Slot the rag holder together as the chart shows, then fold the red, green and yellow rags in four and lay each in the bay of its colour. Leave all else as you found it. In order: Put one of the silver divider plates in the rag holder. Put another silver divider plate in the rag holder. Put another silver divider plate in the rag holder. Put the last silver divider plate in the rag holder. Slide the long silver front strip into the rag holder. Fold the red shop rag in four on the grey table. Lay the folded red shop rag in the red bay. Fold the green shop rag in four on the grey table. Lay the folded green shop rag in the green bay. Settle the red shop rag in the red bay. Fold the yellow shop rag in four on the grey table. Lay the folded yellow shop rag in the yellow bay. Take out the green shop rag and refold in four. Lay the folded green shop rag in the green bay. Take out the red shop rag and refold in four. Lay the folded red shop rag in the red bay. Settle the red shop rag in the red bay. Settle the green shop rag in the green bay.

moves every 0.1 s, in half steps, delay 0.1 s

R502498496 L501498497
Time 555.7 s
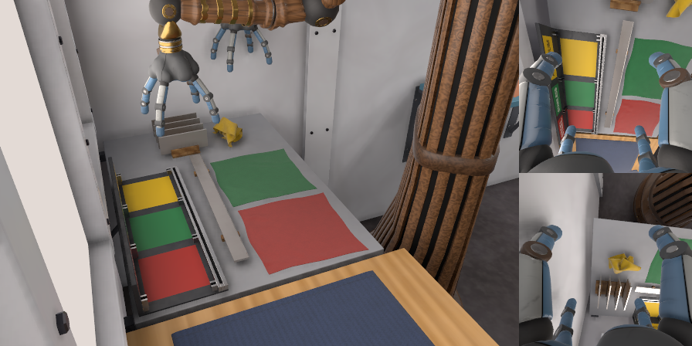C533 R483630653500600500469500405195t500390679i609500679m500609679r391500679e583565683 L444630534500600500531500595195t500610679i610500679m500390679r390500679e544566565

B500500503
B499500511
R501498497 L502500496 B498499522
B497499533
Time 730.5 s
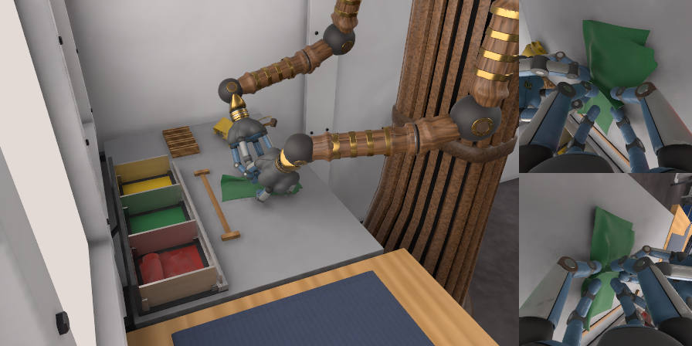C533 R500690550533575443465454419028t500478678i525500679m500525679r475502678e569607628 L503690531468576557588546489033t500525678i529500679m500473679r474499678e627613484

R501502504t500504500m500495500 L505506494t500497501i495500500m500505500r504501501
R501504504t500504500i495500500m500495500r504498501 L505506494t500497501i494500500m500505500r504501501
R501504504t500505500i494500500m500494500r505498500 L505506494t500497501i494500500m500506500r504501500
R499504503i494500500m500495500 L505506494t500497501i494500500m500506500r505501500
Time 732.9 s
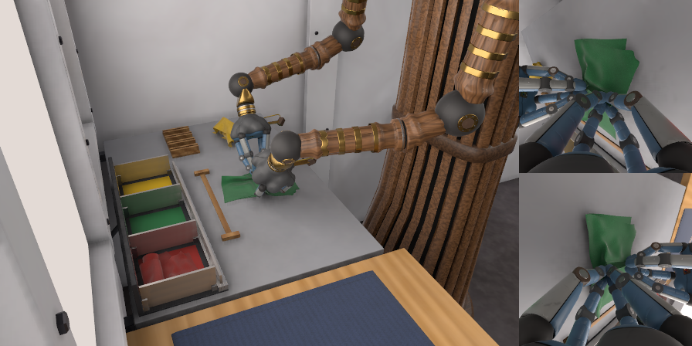C533 R498687551515580442446457428001t500491680i510500684m502512684r489506681e580604636 L504687530484579559583543464001t500512680i510502680m500491681r487496678e617612491

R504450495507502503500 L503450501491504497500
R503468498506500501500 L500468500494502499500
R502484499 L500484500
hold
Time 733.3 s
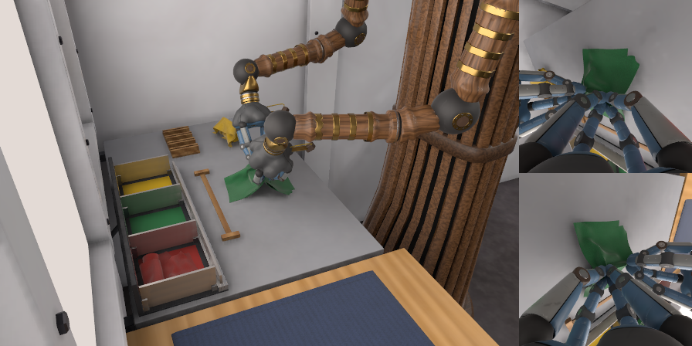C533 R499678551513583446445461426001t500491680i510500684m502512684r489506681e580603638 L504678530487583554582540460001t500512680i510502680m500491681r487496678e617612491

hold
hold
R502490496501500502500 L502490496497498499500
R498478489503498505500 L499478491494498502500
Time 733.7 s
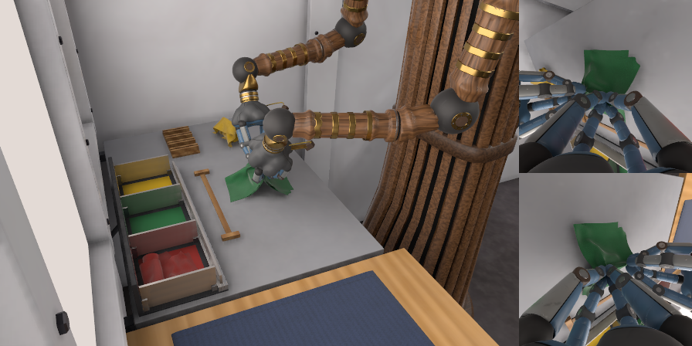C533 R498678551513583446445461426001t500491680i510500684m502512684r489506681e580603638 L503677530487583554583539460001t500512680i510502680m500491681r487496678e617612491

R493460478506496508500 L493460483491496504500
R484448465507494510500 L487450470487494506500
R467454445508494512500 L472454449487494506500
R451468429506494513500e455526431 L458468432490492507500e473494521
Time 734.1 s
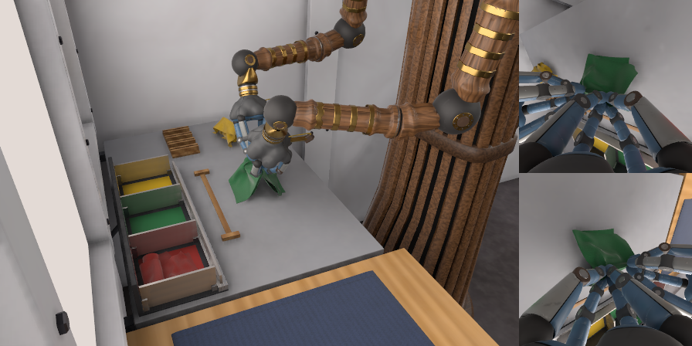C533 R495669545509586450450460423001t500491680i510500684m502512684r489506681e576606633 L501669525482587547583539459002t500512680i510502680m500491681r487496678e617612491

R443484420502492511500e456528414 L448484424493492507500
R440494420500494510500 L446496425494494509500
R442498426500496510500 L448498427494494509500
R446498435501496512500 L452498433496494508500
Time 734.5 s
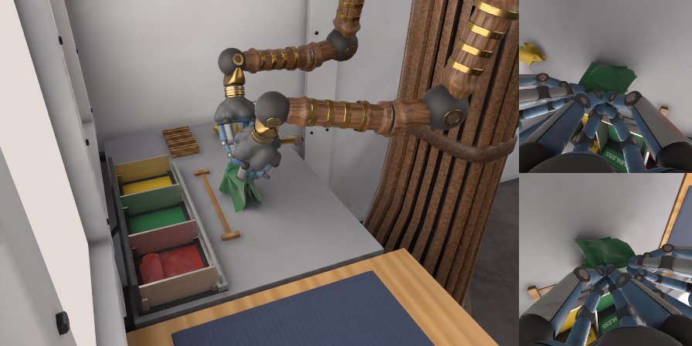C533 R482666528506587451457458420001t500491680i510500684m502512684r489506681e568612610 L489666508475587542582542462001t500512680i510502680m500491681r487496678e608610495

R450498445500496510500 L456500446496494508500
R455502458498498508500 L456502457496496508500
R457504466500500507500 L456502467
R453504469501500509500 L454502468496498505500
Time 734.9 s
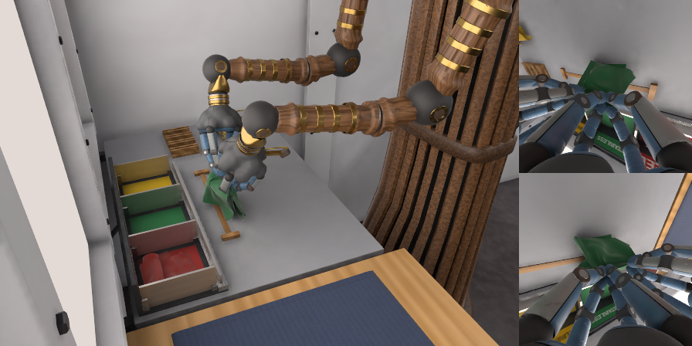C533 R471667517503586449462454420001t500491680i510500684m502512684r489506681e567613584 L478667497470587539581545463001t500512680i510502680m500491681r487496678e599607497

R440506469501500509500 L443506469496498508500
R428508469500502507500 L431508470496498508500e430468511
R426506470500502507500e447472415 L429508471496498505500e424464509
R431506474500502507500 L433508473496498505500e427464499
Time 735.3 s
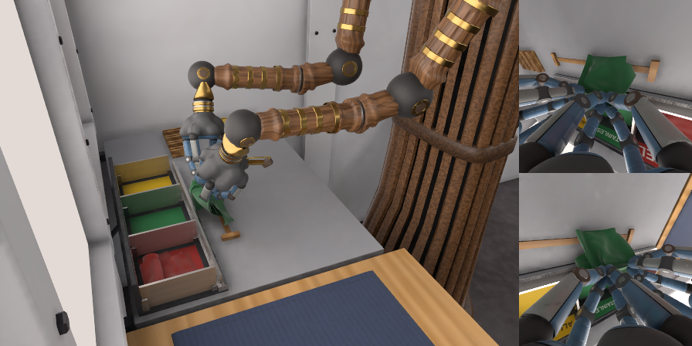C533 R457669509500585448464451420001t500491680i510500684m502512684r489506681e559607561 L464669490466586538580548463001t500512679i510502680m500491681r487496678e584601499

R438504480502502506500 L440506476
R446502481502502506500 L446502481498500504500
R447504483 L450502481
R449504482 L450504481498498504500
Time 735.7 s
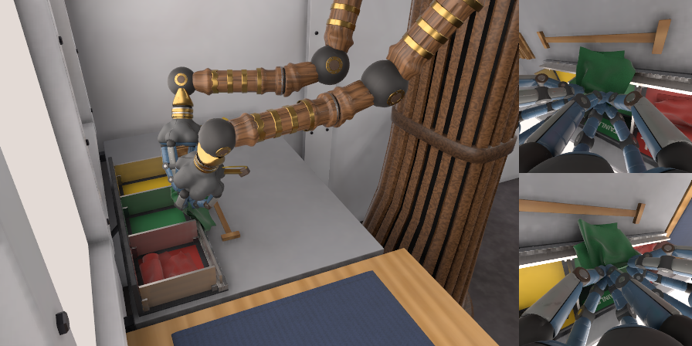C533 R443671504497585448465450421001t500491680i510500684m502512684r489506681e548602551 L450671485464586537578549462001t500512679i510502680m500491681r487496678e571593496

R448504480501500504500 L449504479
R449504482 L450504481
R458502485 L460502484
R470500489 L472500488
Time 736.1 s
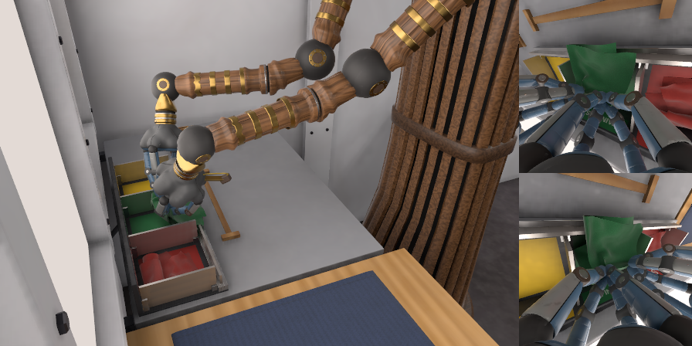C533 R431672500496585448466450421001t500491680i510500684m502512684r489506681e536595546 L438672480463585537578550463002t500512680i510502680m499491681r487496678e559584490

R487498495 L487498495
R499496498
L504496499498500501500
hold
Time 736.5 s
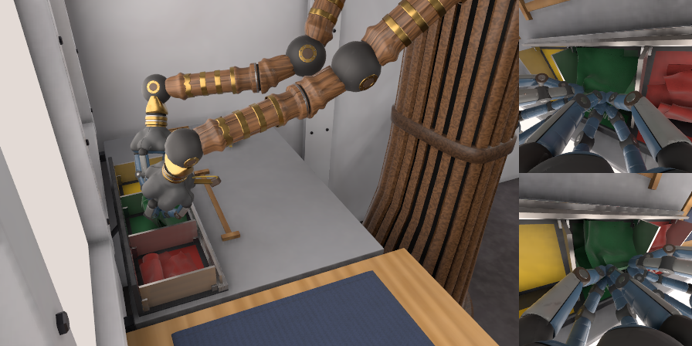C533 R428672499496585448466450420001t500491680i510500684m502512684r489506681e534594545 L435672479463585536578550463002t500512680i510502680m499491681r487496678e556582488

hold
hold
hold
L504498499
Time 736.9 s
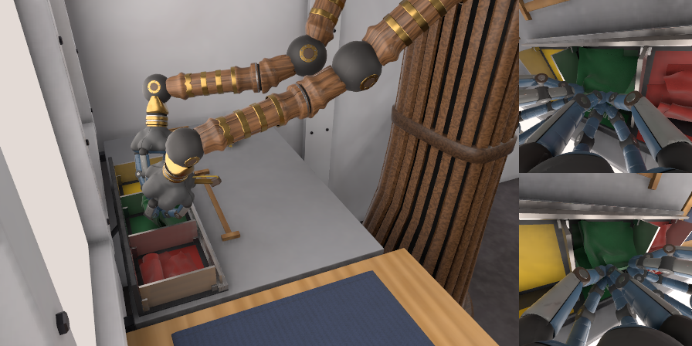C533 R428673499496585448466450420001t500491680i510500684m502512684r489506681e534594545 L435672479463585536578550462002t500512680i510502680m499491681r487496678e556582488

Re492502510
Re493508524
R502498503e491508530
Re490508528
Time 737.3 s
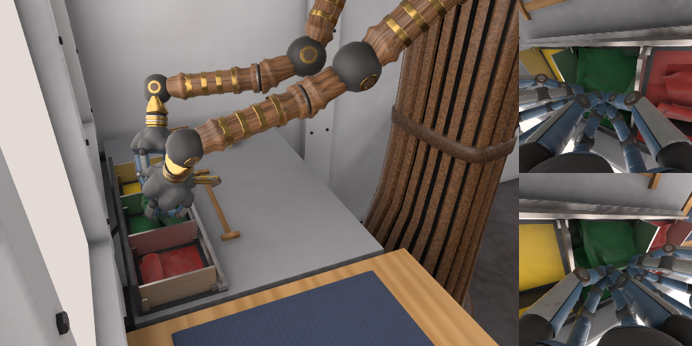C533 R428672499496585448466450420001t500491680i510500684m502512684r489506681e534596550 L435672479463585536578550462002t500512680i510502680m499491681r487496678e556582488

Re490506528
Re490506528
Re489504527
Re489504527
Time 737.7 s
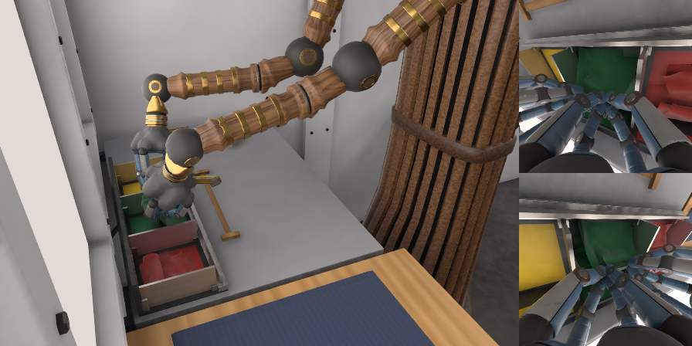C533 R428672499496586448466450420001t500491680i510500684m502512684r489506681e533598556 L435673479463585536578550462002t500512680i510502680m499491681r487496678e556582488

Re488502525
Re488502525
Re487500523
Re487500523
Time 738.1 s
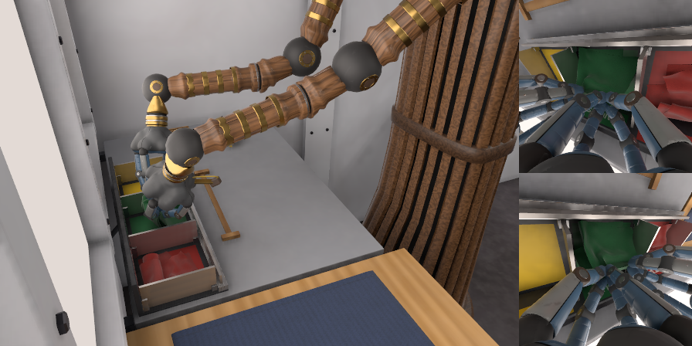C533 R428672499496586448466450420001t500491680i510500684m502512684r489506681e532600562 L435673479463585536578550462002t500512680i510502680m499491681r487496678e556582488

hold
hold
hold
hold
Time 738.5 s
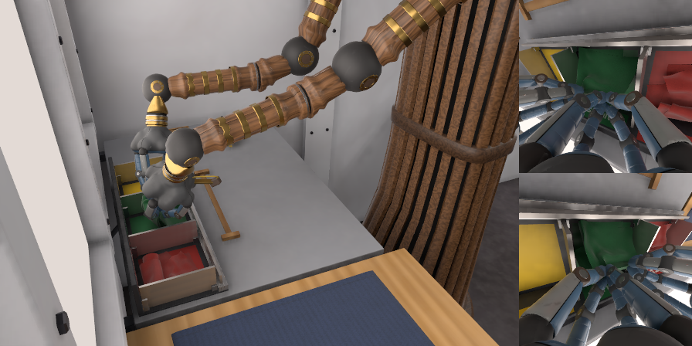C533 R428672499495585448466450420001t500491680i510500684m502512684r489506681e531600564 L435673479463585536578550462002t500512680i510502680m499491681r487496678e556582488

R499498496499500503500t500518489i469500481m498468481r527494482 L501496497498500501500t500483490i475498484m501526483r521504487
R495500493t500519489r528494482 L494498495i474498483m501527483
R488498493499500503500t500519488m498467480 L488498493499500503500
R483498492m498468481r527496482 L484496491i475498483
R476494490498500504500t500512492i479500487m498477486r519496487 L479494490498500504500t500489493i483498488m501518488r515504491
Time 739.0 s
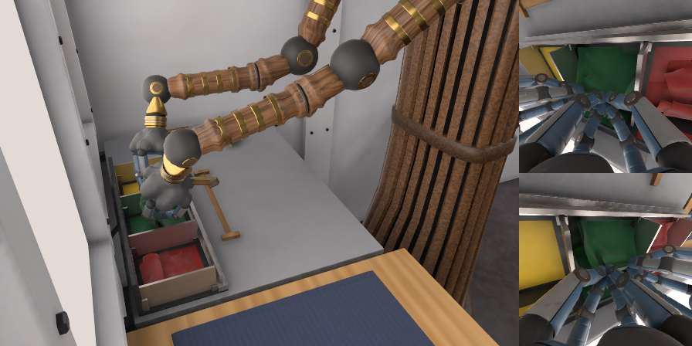C533 R425673498494585447467449421001t500491680i510500684m502512684r489506681e529599563 L433673478461585536577551462001t500512680i510502680m499491681r487496678e553579485

R473490489499502506500t500499496i498500495m498494492r503496494 L475492488496498505500t500499497i498498495m501501496r503504497
R476484493508504509500t500492498i507500495m498508496r493496497 L478484489489496502500t500507499i509498498m500486500r494503500
R479478495515506511500t500489499i511501496m498513498r491496498 L483478490484494499500t500508499i510498499m500487499r493503500
R487472502t500490500i512501497m498511497r491495499 L492472488487496499500t500507500i510498501m500489499r493503501
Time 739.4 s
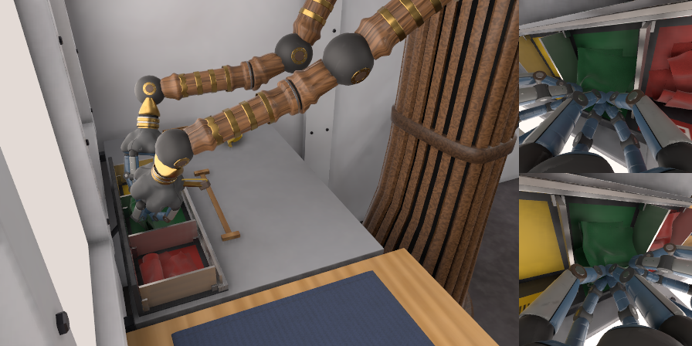C533 R419671496489586450468450420007t500486678i513499680m501513679r486503678e527597561 L427671475460586530577550461011t500516678i513501678m500486679r484499678e550575484

R499470513504502502500t500495501i507500500m499505499r495497501 L505472487t500498500i500500501m500502499r500501501
R517462532i502500500m500499499r499498501 L523466477t500497499i496500499m500507498r503500499
R538460552t500496501i504500501m500503501r496500501 L540460466t500491496i487500494m500515494r512500494e527528515
R558466567501500502500t500491500i509500500m500508500r491500500 L563466457497500499500t500497500i498500500m500502500r503500500e540538516
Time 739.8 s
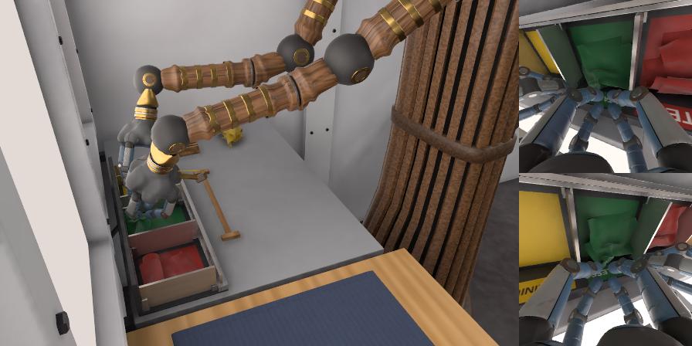C533 R420664501487587453468452419022t500479679i521500678m500521678r479500679e532600564 L428664471460588526578548460013t500517678i516500678m500484678r483500678e555581488

R569476576504500499500m500509500r491500500 L575478451495498496500t500498500i497500499m500502499r503500499e546542510
R574488580509500499500 L566496448487494492500t500495497i491500495m500509495r509500495e532528500
R571498582513502498500i502500501 L548510446478492486500t500502501i502500501m500498501r498500501
R568504585516504499500 L533520449474492484500t500498499i496500498m500504498r504500498
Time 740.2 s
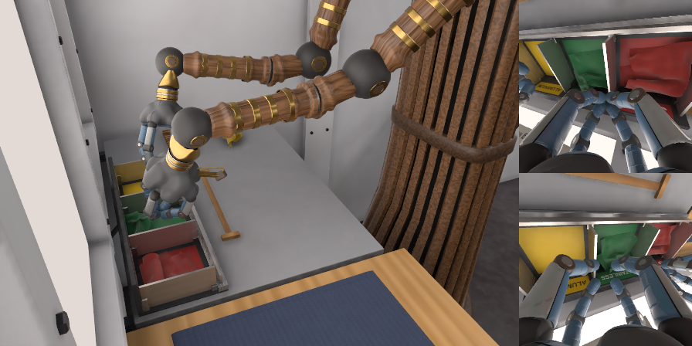C533 R434659518485590458467455417039t500470679i530500678m500529678r471500679e547608575 L442661460462591518581542458004t500513676i511500676m500489676r488501675e564588491

R568506585518504498500 L523524453473492482500t500501501i500499501m500500501r499499501
R568504585518502498500 L519522458474492484500t500501501i502500502m500497502r498499502
R569504586519502499500 L518516463477492487500t500501500i500499500m501500500r499499500
R570504588519504499500 L515512473482494491500t500494497i491500495m500509495r508500496
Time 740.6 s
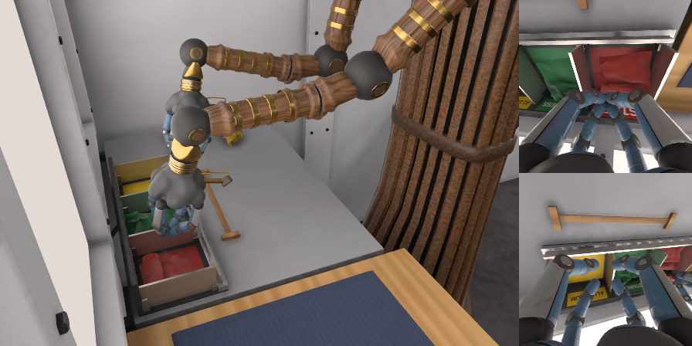C533 R448660537484594470465466413040t500470679i530500679m500530679r470500679e561612585 L447666450474596499587523457008t500514678i513500678m500487678r486500677e563588489

R570504585518504498500 L510506483488496493500t500500501i499500499m500501499r501500500
R569504586518504498500 Lt500497499i494500497m500506497r505500498
R568504585519504499500 L503500498t500501500i499500500m500501500r500499500
R561504579517504500500 Lt500501501i503500502m500497502r498500502
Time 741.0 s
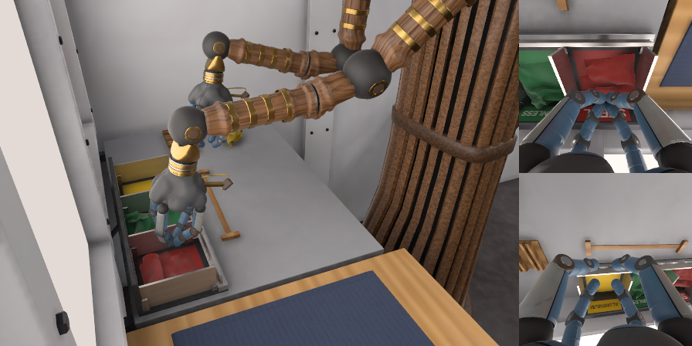C533 R462661557484597483462478410040t500470679i530500679m500530679r470500679e575613595 L449668446478597492589517458005t500513677i512500677m500489677r488500677e562587489

R555504569514504500500
R541504549511502498500
R525502529506502498500
R511500512504500499500
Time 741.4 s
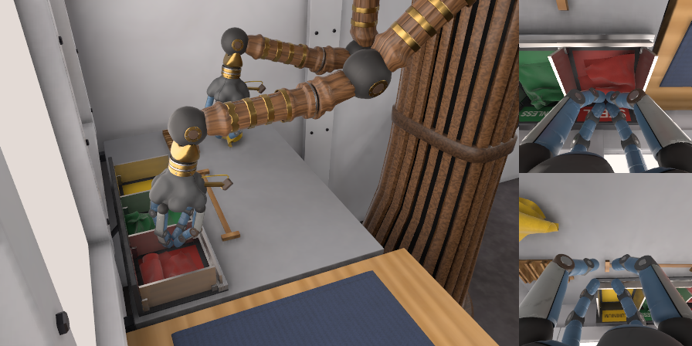C533 R472662571483598492460486409040t500470679i530500679m500530679r470500679e584613601 L449668446478597491589517458009t500514679i514500679m500486679r485500679e562587489

hold
hold
R504498499
hold
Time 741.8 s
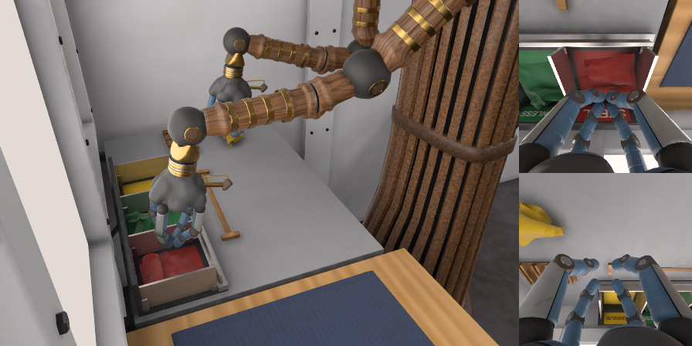C533 R473662572483598494460487409040t500470679i530500679m500530679r470500679e584613601 L449668446478597491589517458009t500514679i515500679m500486679r485500679e562587489

hold
L506498501
hold
hold
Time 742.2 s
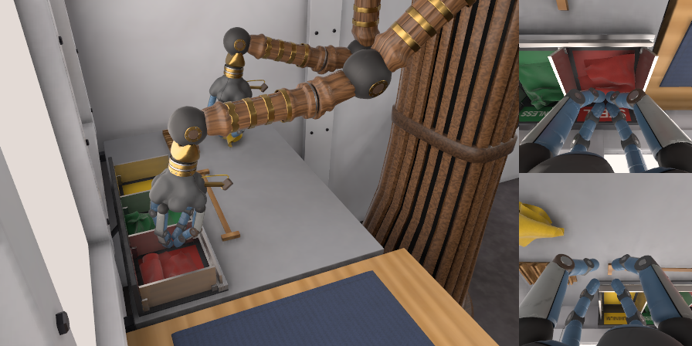C533 R473662572483598494460487409040t500470679i530500679m500530679r470500679e584613601 L449668447478597491589517458009t500514679i515500679m500486679r485500679e562587489

hold
L501508497t500505500i505500500m500495500r495500500
L496522498
L491542497499500503500
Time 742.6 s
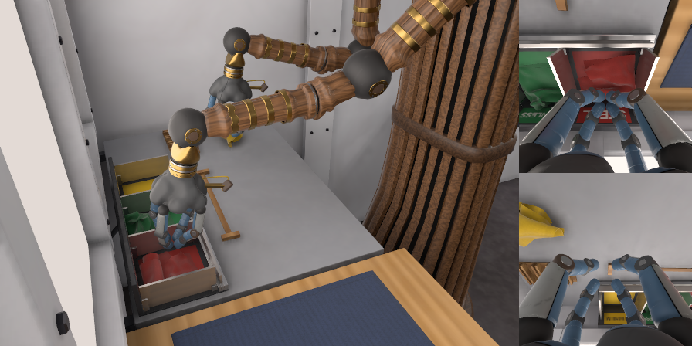C533 R473662572483598494460487409040t500470679i530500679m500530679r470500679e584613601 L448671446478597492589517458016t500518679i518500679m500483679r482500679e561586488

L487558495
L488560493499500503500
L491548494
L495538496
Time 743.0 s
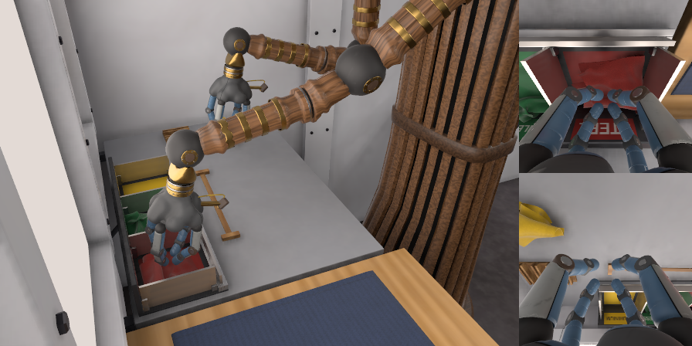C533 R473662572483598494460487409040t500470679i530500679m500530679r470500679e584613601 L445683445477597491589517458019t500519679i519500679m500481679r480500679e556581482

L499528498
L502524499500500500500
L506522498501500497500
L514512503
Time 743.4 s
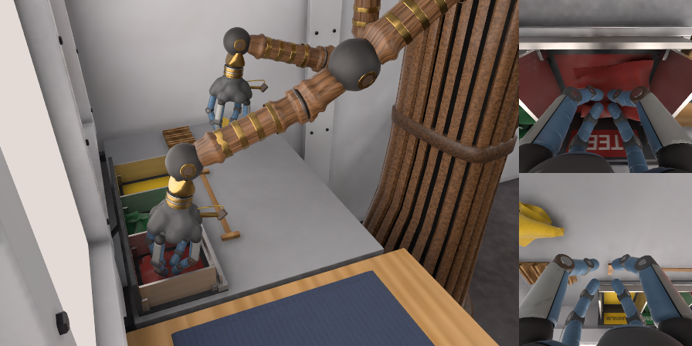C533 R473662572483598494460487409040t500470679i530500679m500530679r470500679e584613601 L445690445478597491589517458018t500519678i519500679m500481679r480500679e551576477

L523504509501500497500
L530504511t500502501
L530502511502500499500i502501501
L531502510502500496500t500503502i503501501
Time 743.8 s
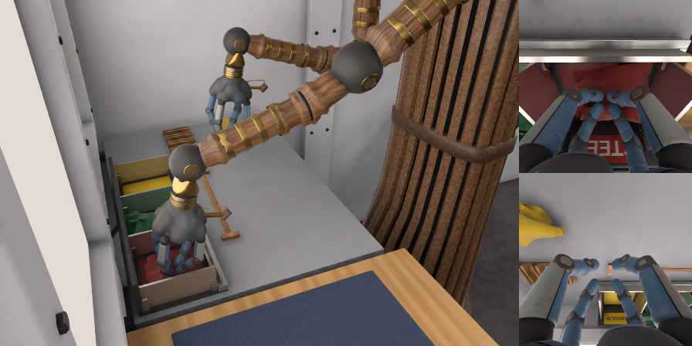C533 R473662572483598494460487409040t500470679i530500679m500530679r470500679e584613601 L449690447479597492589516458017t500518678i518500678m500481679r480500679e556582481

L528502510t500504502i503501502
L522494507
L515488504i503501502
L508490502e498500508
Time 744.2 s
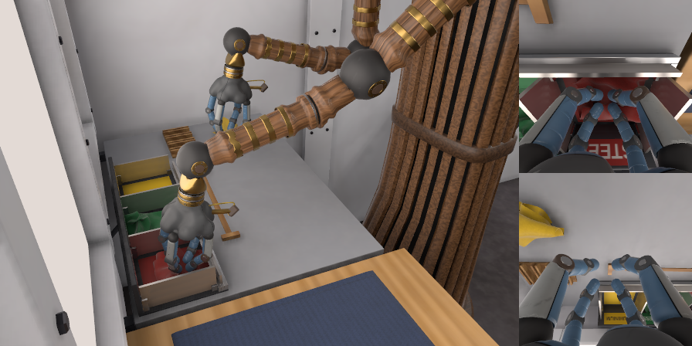C533 R473662572484598494460487409040t500470679i530500679m500530679r470500679e584613601 L453689449480598492590515458021t500521679i520500680m500481679r480500679e561586485

Lt500499500i500500499
hold
Li499499499
Lt500499499
L502498496
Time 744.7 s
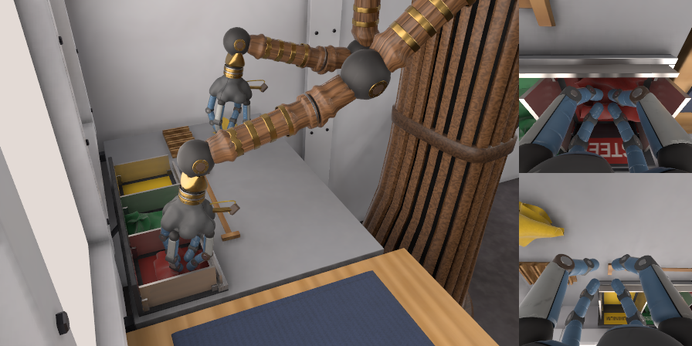C533 R473662572483598494460487409040t500470679i530500679m500530679r470500679e584613601 L453688449480598492590515458020t500520679i520500679m500481679r480500679e561586486

L496502491
L487502485
L479500483499500503500
L474498484499500506500
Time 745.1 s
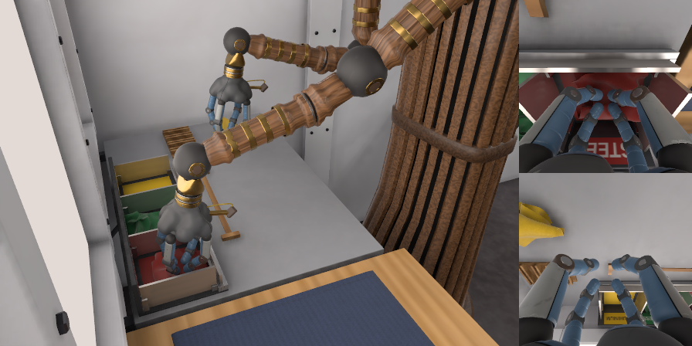C533 R473662572483598494460487409040t500470679i530500679m500530679r470500679e584613601 L450689446480598492590515458019t500519679i520500679m500481679r480500679e556582482

L473496485499500506500
L475496485497500509500
L477496487495500513500
L478496489492500517500
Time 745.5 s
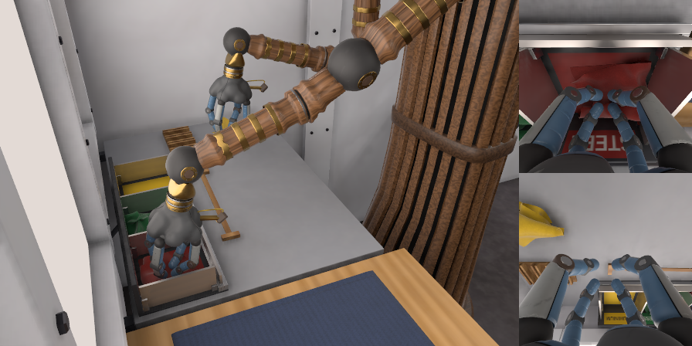C533 R473662572483598494460487409040t500470679i530500679m500530679r470500679e584613601 L443689443474596490589520458019t500519678i520500679m500481679r480500679e553577478

L476494490493500522500
L481488494495500521500
L488472493496500515500
L500454500
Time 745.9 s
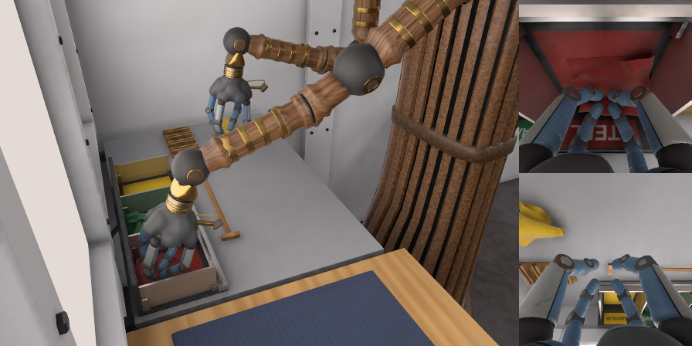C533 R473662572484598494460487409040t500470679i530500679m500530679r470500679e584613601 L437686441462591486585529457019t500519678i520500679m500481679r480500679e557582481

L516440509501500497500
L527434518503500491500
L532436522505500487500
L531448520504500485500e500500522
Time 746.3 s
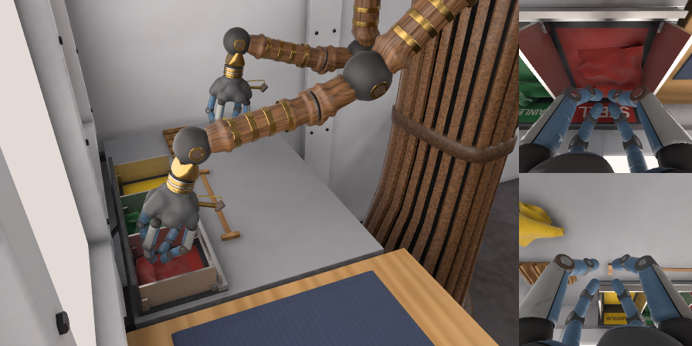C533 R473662572484598494460487409040t500470679i530500679m500530679r470500679e584613601 L442673444466593487587526457019t500519678i520500679m500481679r480500679e563588487

L522464514502500489500e493494515
L515480507503500493500
hold
hold
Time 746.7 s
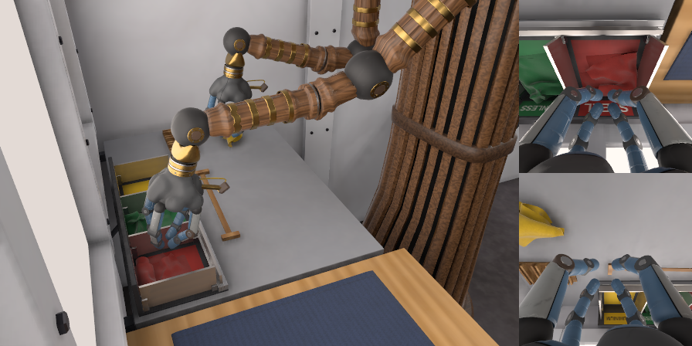C533 R473662572484598494460487409040t500470679i530500679m500530679r470500679e584613601 L445668446471595489588522458019t500519678i520500679m500481679r480500679e563588490

hold
hold
L513492501
L528486502t500503500i503500500m500497500r497500500
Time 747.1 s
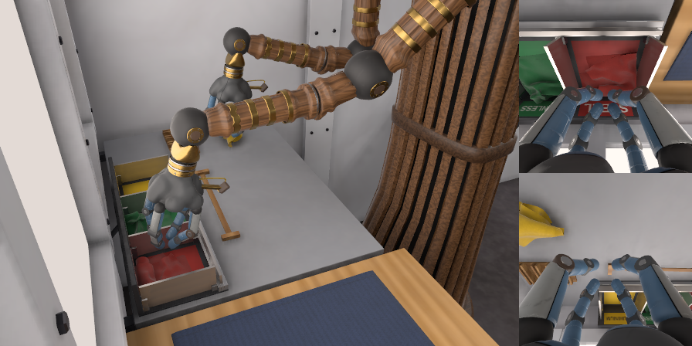C533 R473662572484598494460487409040t500470679i530500679m500530679r470500679e584613601 L446667446471595489588522458019t500519678i520500679m500481679r480500679e564588490

L552480501t500509500i508500500m500491500r491500500
L572478499t500512500i511500500m500488500r488500500
L591482491501500497500
L601488482502500496500
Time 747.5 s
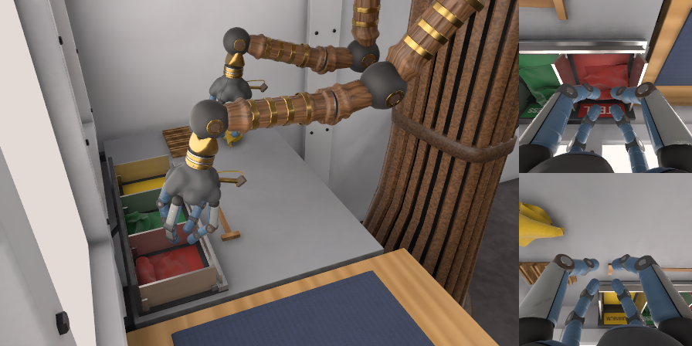C533 R473662572484598494460487409040t500470679i530500679m500530679r470500679e584613601 L460663446471595489588521457040t500530678i529500678m500471678r470500679e578598492

L603496478502500496500r498500500
L604500475502500496500
L604500475503500493500
L604500475503500493500
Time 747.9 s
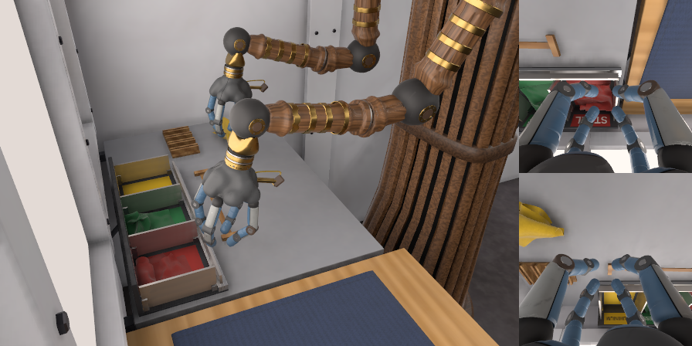C533 R473662572484598494460487409040t500470679i530500679m500530679r470500679e584613601 L482662442474596490588520458044t500532678i531500679m500468679r468500679e596607489

L604500475
L606500474502500496500
L606498474503500493500
L605500472503500493500
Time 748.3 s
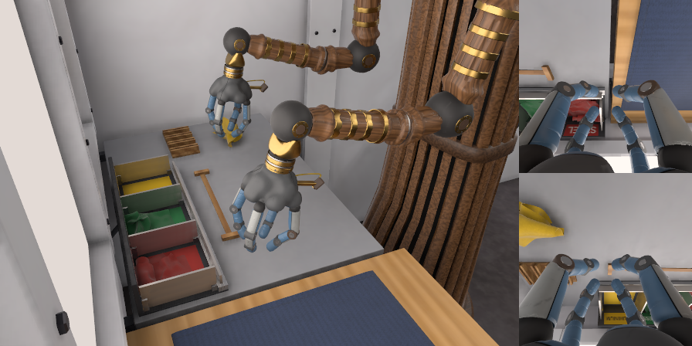C533 R473662572484598494460487409040t500470679i530500679m500530679r470500679e584613601 L505662437476597491589518458044t500532678i531500679m500468679r468500679e616612484

L605500472504500495500
L606500474504500495500
L604500475
L604500475501500494500e586498470
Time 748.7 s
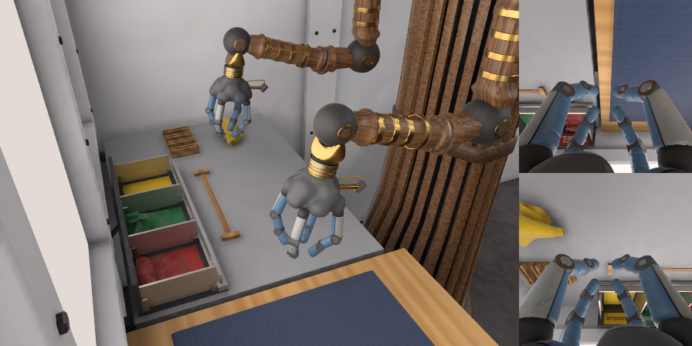C533 R473662572484598494460487409040t500470679i530500679m500530679r470500679e584613601 L527662431479597492589516458044t500532678i531500679m500468679r468500679e635613479

L604498475503500493500
L602498476
L595500476502500496500
L582500482502500496500
